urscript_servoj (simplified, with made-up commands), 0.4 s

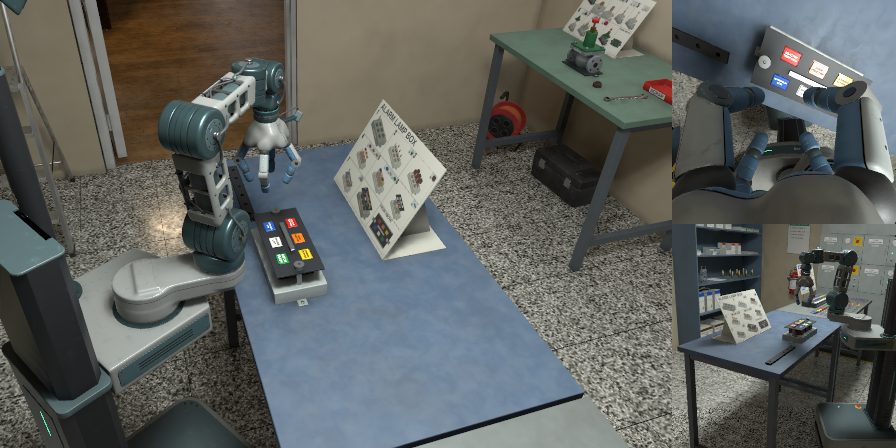R joints 28 -47 -17 115 -1 82 161, 436 7 250, -1 0 -100, -78 -63 0, 70, tips 0 -44 157, 44 0 157, 0 45 158, -45 0 158. Torso joints 594. Base. Camera -405 -927 1045, 61 52 -60, 66 -75 3
servoj([0.4810, -0.8250, -0.3001, 2.0126, -0.0141, 1.4341, 2.8179])
rq_move(143)
set_thumb([0.000, -0.044, 0.157])
set_index([0.044, 0.000, 0.157])
set_middle([0.000, 0.045, 0.158])
set_ring([-0.045, 0.000, 0.158])
set_torso([0.594])
set_base([0.000, 0.000, 0.0000])

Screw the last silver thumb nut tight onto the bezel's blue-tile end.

halt
